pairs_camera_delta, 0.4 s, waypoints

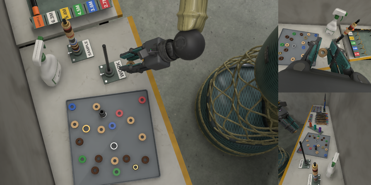R -31 -94 1088, -72 16 67, 2 -97 25, 29. Camera 1371, 2 -24 -97

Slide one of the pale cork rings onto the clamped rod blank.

position x=-23 y=-56 z=-12 rotation rx=-0.1 ry=+0.7 rz=+2.9 grip=-29
